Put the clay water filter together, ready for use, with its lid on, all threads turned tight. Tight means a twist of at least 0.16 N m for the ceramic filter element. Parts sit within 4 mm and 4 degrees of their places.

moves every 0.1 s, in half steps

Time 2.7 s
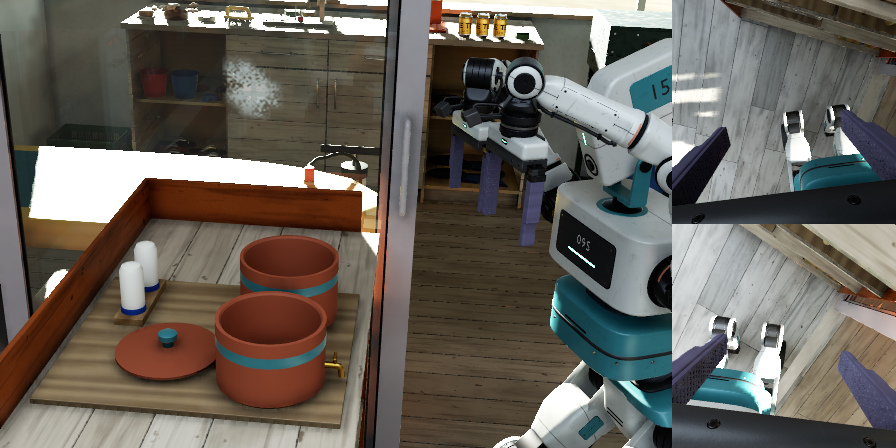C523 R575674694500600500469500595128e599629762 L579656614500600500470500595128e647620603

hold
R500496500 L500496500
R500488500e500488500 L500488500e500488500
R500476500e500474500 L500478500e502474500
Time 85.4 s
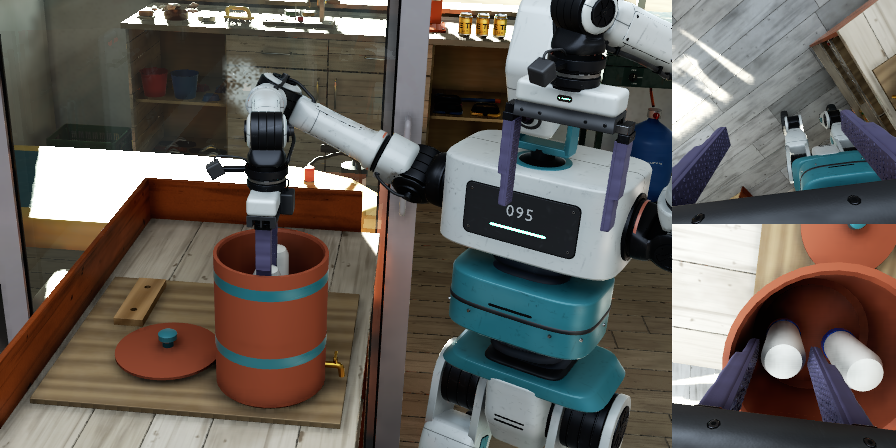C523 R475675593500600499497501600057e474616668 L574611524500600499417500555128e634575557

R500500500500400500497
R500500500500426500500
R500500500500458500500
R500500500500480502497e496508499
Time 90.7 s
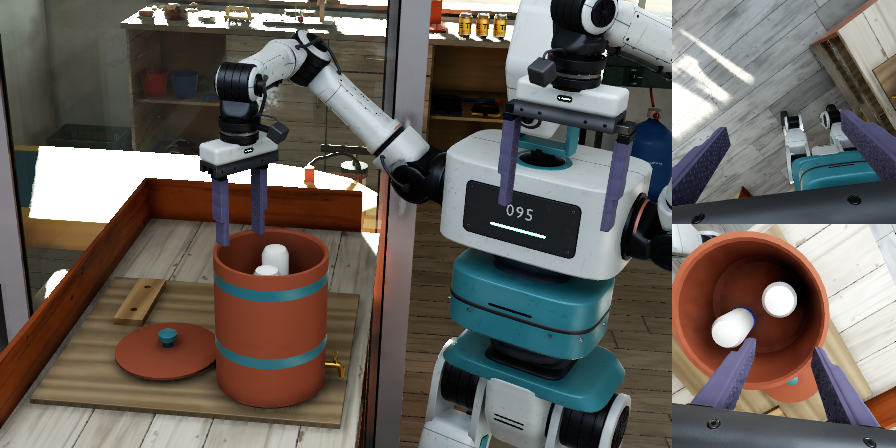C523 R461657601500600499430500429065e486597671 L574611524500600499417500555128e634575557

R401504559500474500500
R403508559502474501500
R412516553502474501500
R425528545500474502500
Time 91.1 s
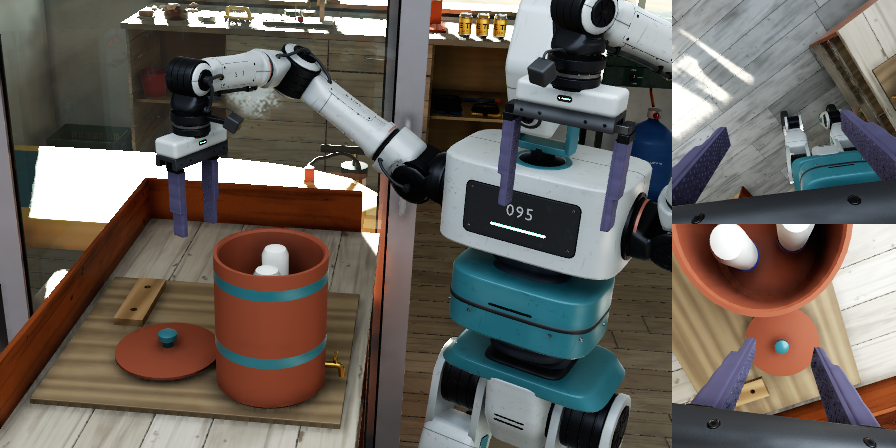C523 R441660614501600500446500416065e482604675 L574611524500600499417500555128e634575557

R439556536500474502500
R450584529500474502500e477550516
R464604521500478502500e478556518
R477614514500484502500e482552517
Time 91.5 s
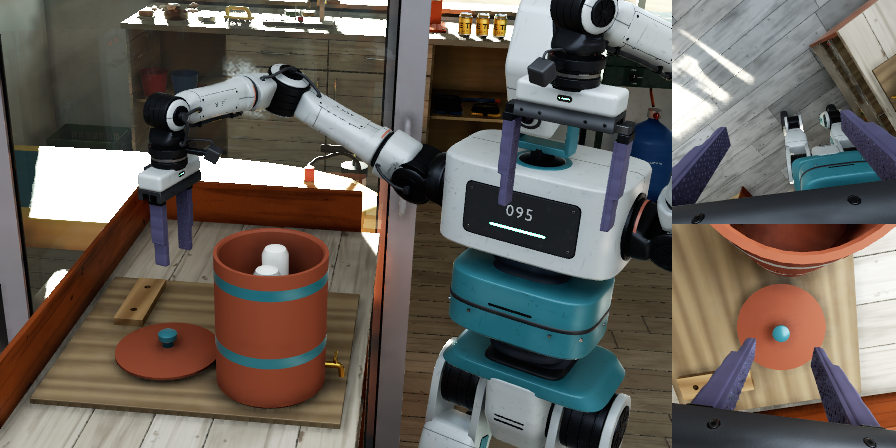C523 R431677619501600500460500408065e477614678 L574611524500600499417500555128e634575557

R482614511500492502500e484546510
R482610509e487540505
R483600508e488536501
R488586509
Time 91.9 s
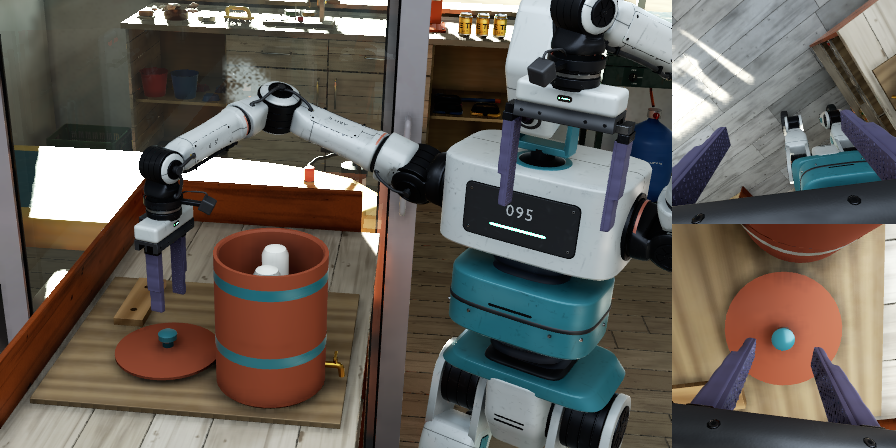C523 R427703622500600500464500407065e474623679 L574611524500600499417500555128e634575557

R489566507
R493548504
R496526501
hold
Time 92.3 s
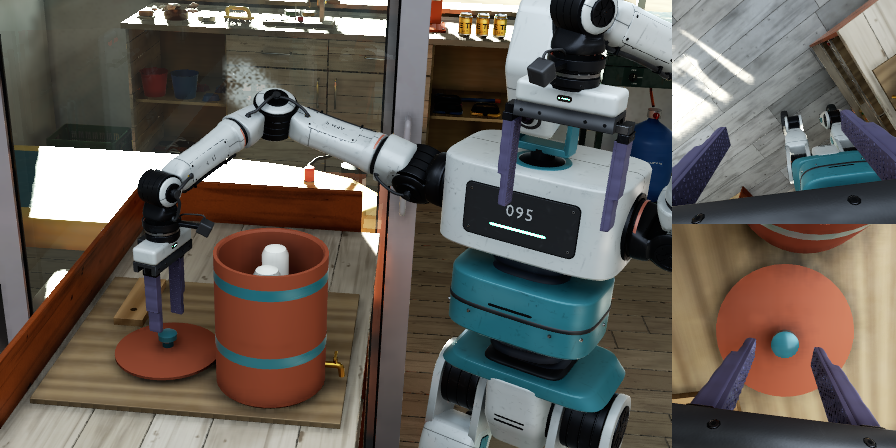C523 R426713623500600500464500407065e473627678 L574611524500600499417500555128e634575557

hold
hold
R500526500500500500497
R500554498
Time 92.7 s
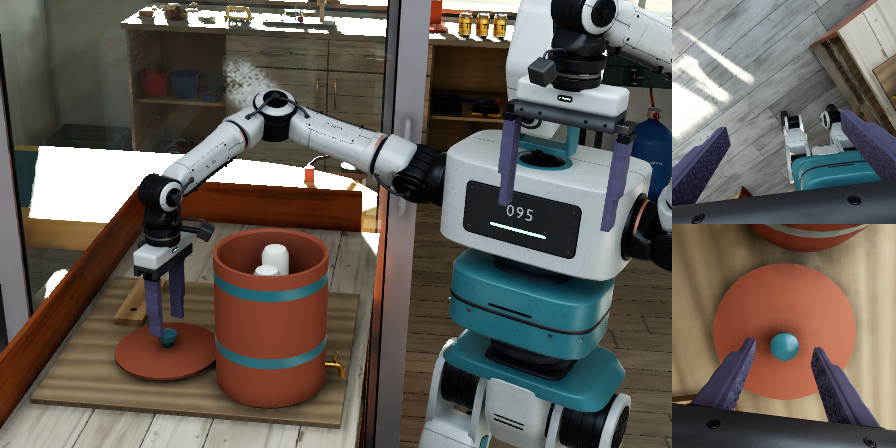C523 R426717623500600500464500407065e473627678 L574611524500600499417500555128e634575557

R500556498
R500542498
R500522500498500500497
R500506500
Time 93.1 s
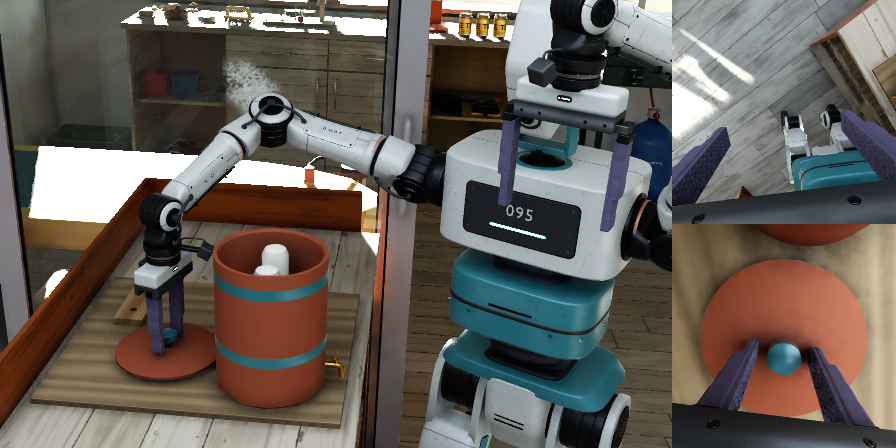C523 R426724623500600500464500407059e471629675 L574611524500600499417500555128e634575557

R500500500500500500497
hold
R500500500500500500497
hold
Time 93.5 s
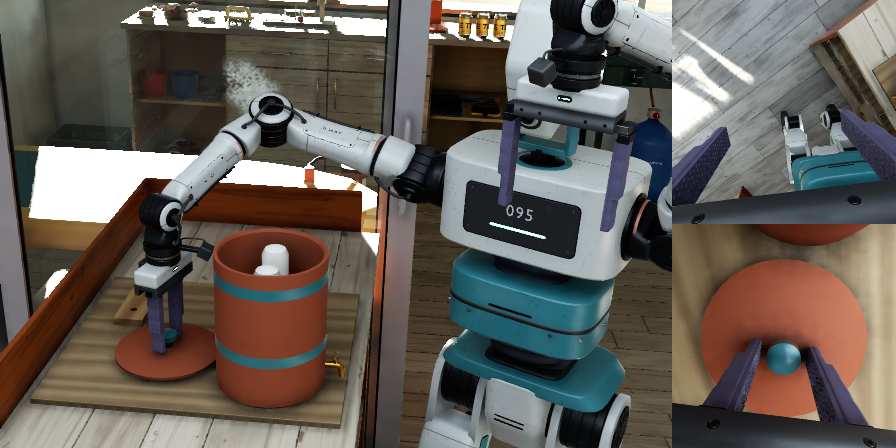C523 R426724622500600500464500407053e471629675 L574611524500600499417500555128e634575557

hold
R500500500500498500460
R500500500500498500460
R500500500500500500465
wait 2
